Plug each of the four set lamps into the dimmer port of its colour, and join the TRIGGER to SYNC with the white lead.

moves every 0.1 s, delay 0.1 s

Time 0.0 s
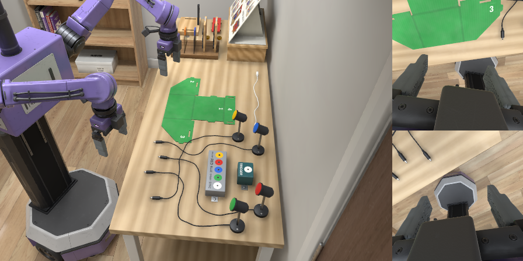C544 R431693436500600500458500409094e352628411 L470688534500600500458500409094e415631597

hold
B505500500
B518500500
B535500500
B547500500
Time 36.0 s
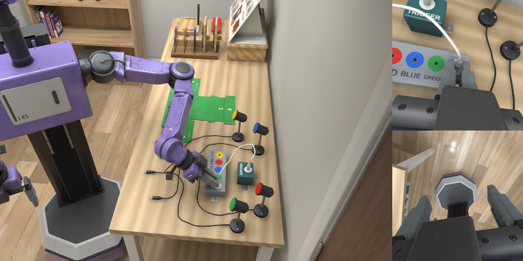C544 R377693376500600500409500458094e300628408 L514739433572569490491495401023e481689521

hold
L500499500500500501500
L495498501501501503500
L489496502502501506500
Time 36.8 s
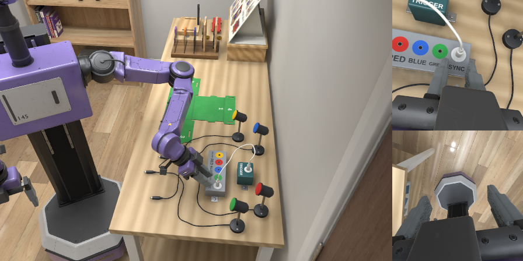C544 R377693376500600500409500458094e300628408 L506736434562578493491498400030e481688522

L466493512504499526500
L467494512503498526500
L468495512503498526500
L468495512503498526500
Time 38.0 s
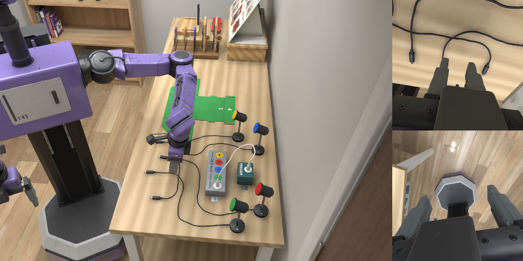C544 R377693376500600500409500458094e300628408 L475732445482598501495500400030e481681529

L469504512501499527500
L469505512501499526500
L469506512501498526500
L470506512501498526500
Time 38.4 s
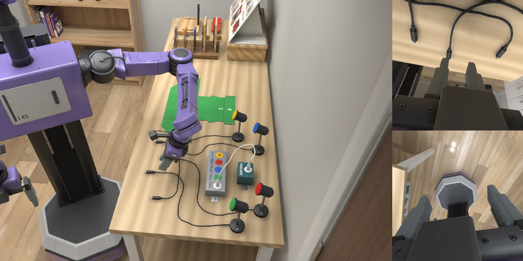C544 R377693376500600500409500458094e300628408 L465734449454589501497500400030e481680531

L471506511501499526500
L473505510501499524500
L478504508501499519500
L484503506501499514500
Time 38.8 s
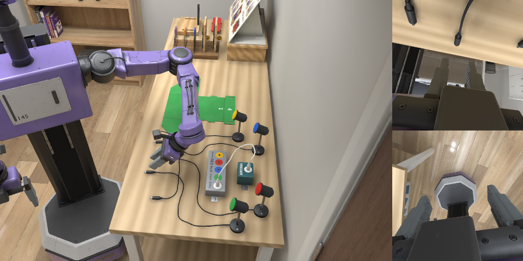C544 R377693376500600500409500458094e300628408 L455736453431573501498500400030e480680533

hold
L496501502500500504500
hold
hold
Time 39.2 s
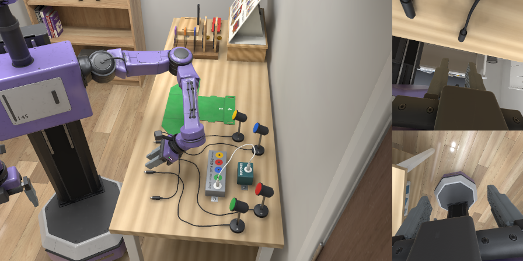C544 R377693376500600500409500458094e300628408 L452736454425566501499500400030e480681534

hold
hold
hold
L499500500
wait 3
L500505501
L500511500
L500520500e499509498
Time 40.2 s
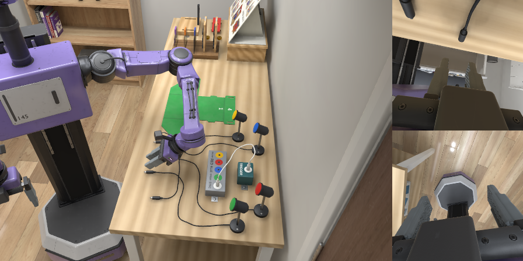C544 R377693376500600500409500458094e300628408 L452736454425566501499500400030e480681534

L501526500
L501527500500499500500
L501524500
L500518500
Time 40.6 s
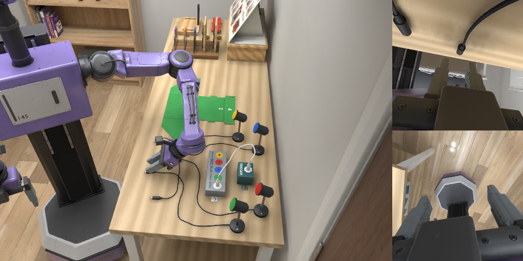C544 R377693376500600500409500458094e300628408 L452744454425566501499500400030e480684533

L500513500
hold
hold
L500501500
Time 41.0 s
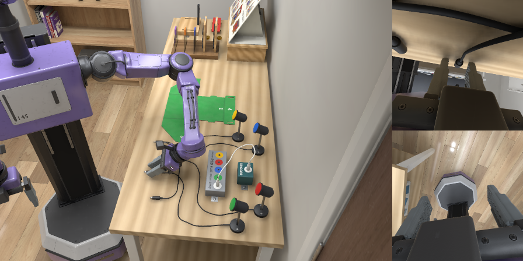C544 R377693376500600500409500458094e300628408 L452749454425566500500500400030e480685532

L500500500500500500470
hold
hold
hold
hold
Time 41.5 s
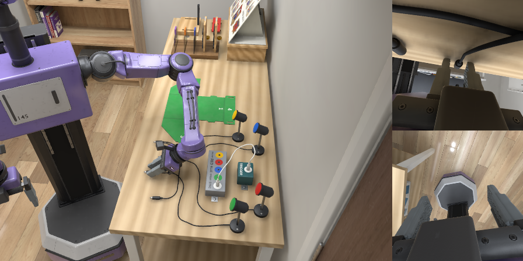C544 R377693376500600500409500458094e300628408 L452749454425566500500500400012e480686532

hold
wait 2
L502494500500500497500
L506487499500500494500
L512477498500500488500
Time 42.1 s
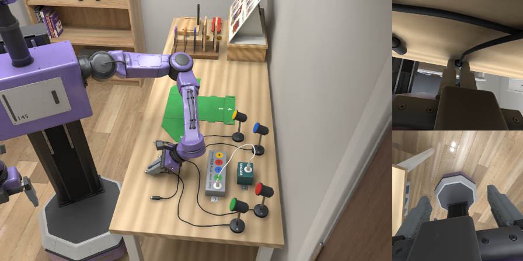C544 R377693376500600500409500458094e300628408 L453748454425567500500500400011e480685532

L519472496500501482500
L524473495499501478500
L528478493499502475500
L530485493499501475500
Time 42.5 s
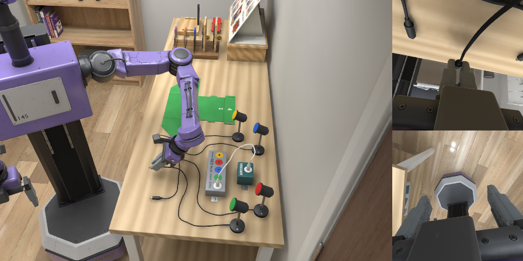C544 R377693376500600500409500458094e300628408 L459740453440580501499500400011e480681534

L530489492499501474500
L531492492498501474500
L531492492498502474500
L532492492498502474500
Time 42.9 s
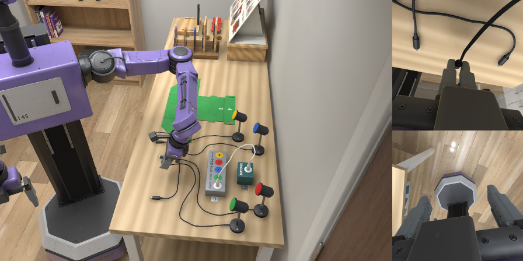C544 R377693376500600500409500458094e300628408 L468737450465594500497499400011e480680534

L531492492499502474500
L531492492499501474500
L532492492499501474500
L532491493498502475500
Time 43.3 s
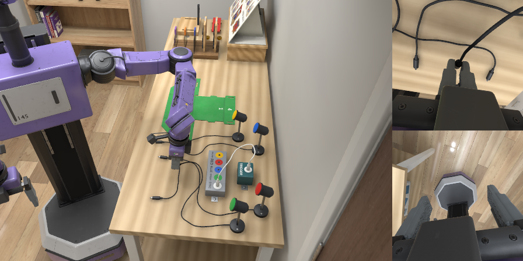C544 R377693376500600500409500458094e300628408 L479734448493600500495499400011e481679532

L533491492498502475500e500505496
L533491493498502474500
L534491493498501474500
L535492493498501474500
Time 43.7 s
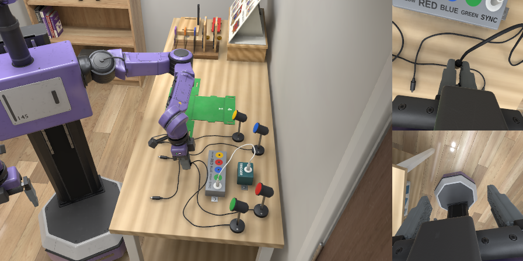C544 R377693376500600500409500458094e300628408 L489731446521598498493499400011e481680531

L536493493498501474500
L539495493498501474500
L542497494498501474500
L543503495498501476500
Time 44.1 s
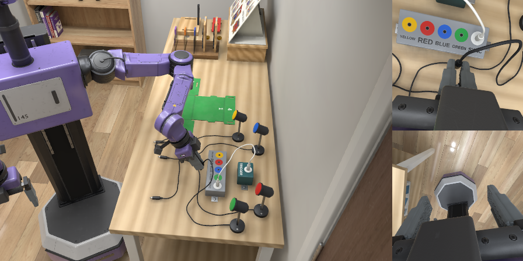C544 R377693376500600500409500458094e300628408 L502729443548588496492500400011e481681529

L539509496498501479500
L528515498499501485500
L517517499
L507514500
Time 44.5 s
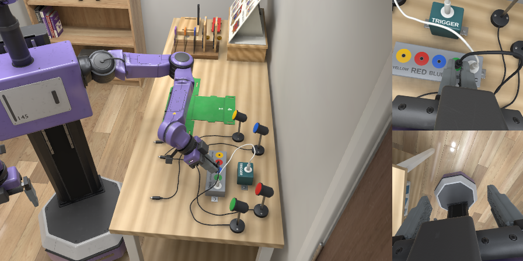C544 R377693376500600500409500458094e300628408 L513732442566575494491500400011e481683529

hold
hold
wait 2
L500503500500499501500
L501506499500499502500
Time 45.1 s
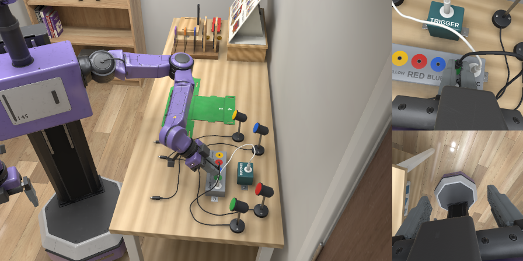C544 R377693376500600500409500458094e300628408 L514735442567574494491500400011e481684529

L500507499
L500507499
L500507500
L500507500
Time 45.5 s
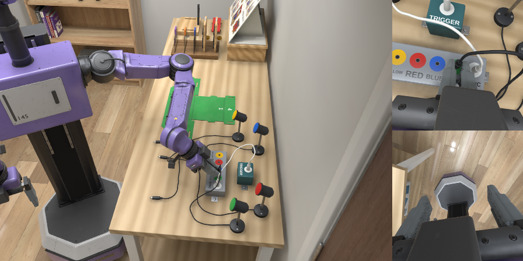C544 R377693376500600500409500458094e300628408 L515737442566575495492500400011e481684528

L500508500
L500510500500500501500
L500512500
L500513500
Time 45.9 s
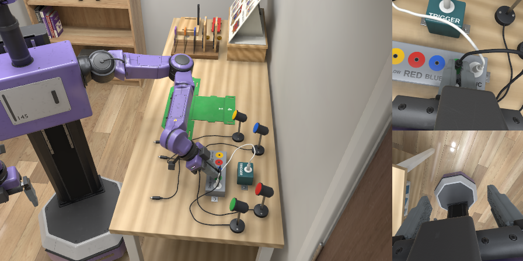C544 R377693376500600500409500458094e300628408 L515738442566575494492500400011e481685528

L500515500
L500515500500500503500
L500513500
hold
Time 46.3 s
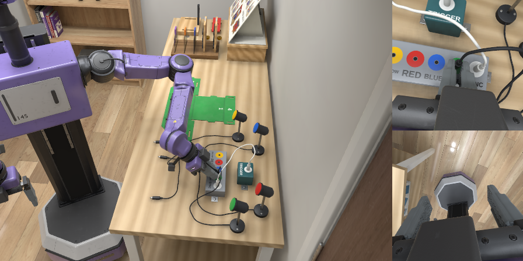C544 R377692376500600500409500458094e300628408 L515739442567574494492500400011e481685528

L500509500501500503500
L500504500
L500502500501500502500
L500500500
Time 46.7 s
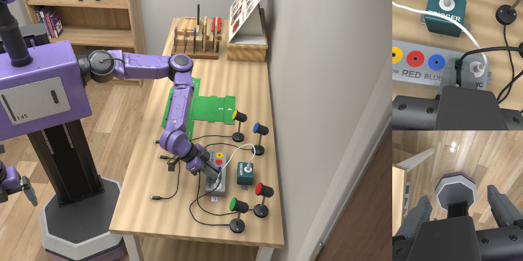C544 R377693376500600500409500458094e300628408 L515740442567574494492500400011e481685527

L500499500e500501502
Le500501502
hold
hold
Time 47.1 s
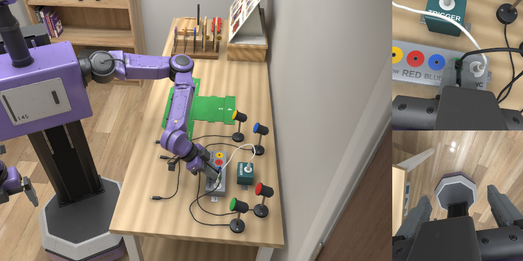C544 R377693376500600500409500458094e300628408 L515739442566575495492500400011e481685528

hold
L500499500500500500512
hold
hold
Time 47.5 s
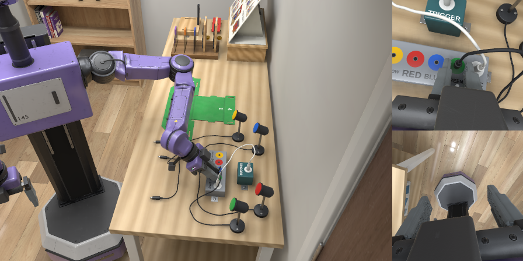C544 R377693376500600500409500458094e300628408 L515739442566575495492500400023e481685528

hold
L499500500
L494499501500500502500
L488496502500500506500
L477493504501500511500
L468490508502500516508
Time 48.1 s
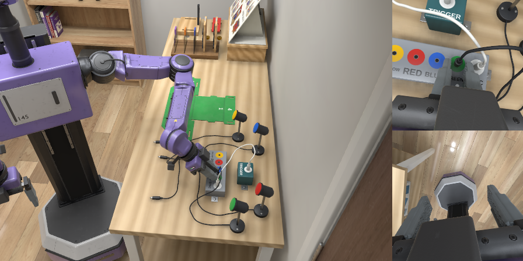C544 R377693376500600500409500458094e300628408 L513739442564577495492500400023e481685528

L464490514502499521500
L465490521502499523500
L468492526502498525500
L470493529502498525500
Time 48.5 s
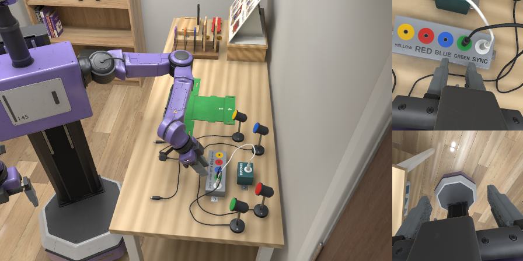C544 R377693376500600500409500458094e300628408 L503736446548588496492500400031e481681531

L471494531502498525500
L471494531502498525500
L471494531502498525500e489480526
L471495531502498525500e489478525
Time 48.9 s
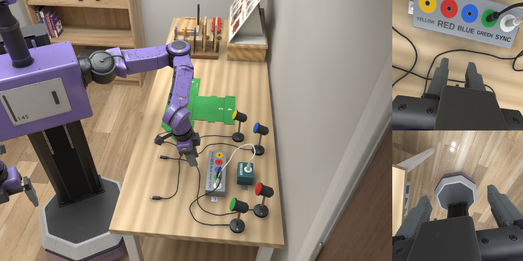C544 R377693376500600500409500458094e300628408 L493734455523597498494500400031e479675540

L470497531501498526500
L470498531501498526500
L471499531501498525500
L471500530501499525500
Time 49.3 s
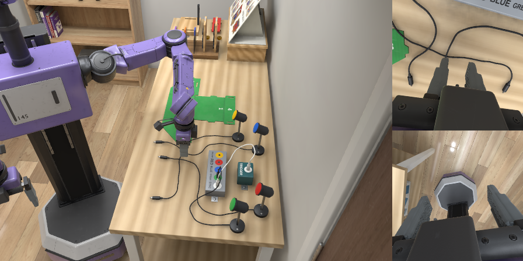C544 R377693376500600500409500458094e300628408 L484733465495600500496500400031e475669548

L471502531501499525500
L471503530501498526500
L472504531501498525500
L472505530501498525500
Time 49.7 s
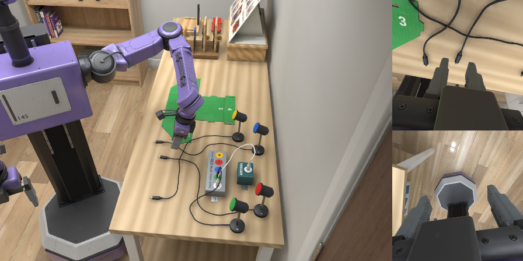C544 R377693376500600500409500458094e300628408 L474733474468595500498499400031e471664554

L472506530501499525500
L472506530501499525500
L473506529501499524500
L476505527500498522500
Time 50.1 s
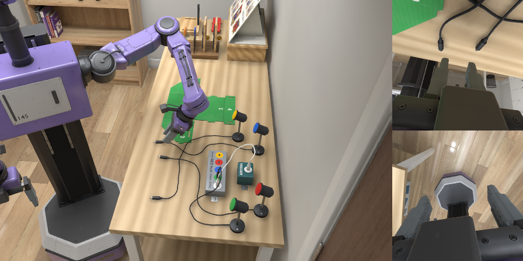C544 R377693376500600500409500458094e300628408 L465735484443582500500500400031e468661558

L481504522500498518500
L486503516500499513500
L492502509
hold
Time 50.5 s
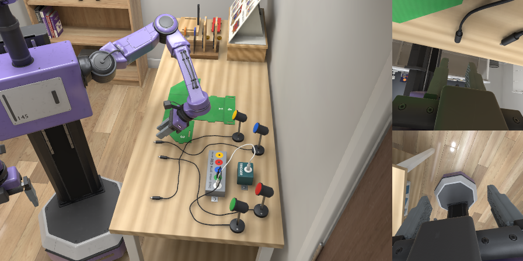C544 R377693376500600500409500458094e300628408 L458736492427568498502500400031e466660560

hold
hold
L500504500
L500510500500500501500
L500519500
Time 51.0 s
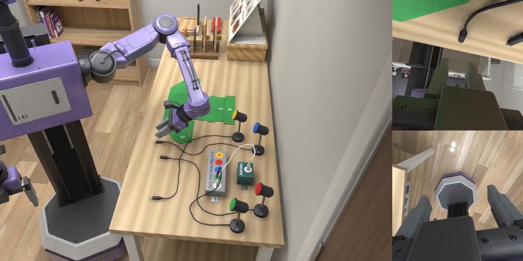C544 R377693376500600500409500458094e300628408 L457737493425566499502500400031e466660560

L501526500
L501527500
L501524500
L500518500
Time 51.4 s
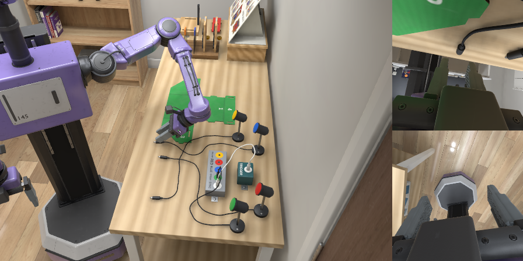C544 R377693376500600500409500458094e300628408 L458744493424565499502500400031e468663557

L500513500
hold
hold
hold
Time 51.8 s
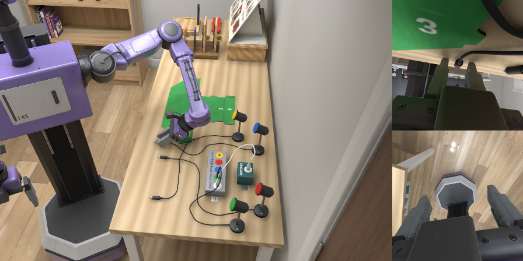C544 R377693376500600500409500458094e300628408 L458749493424565499502500400031e470665556

L499500500500500499470
hold
hold
hold
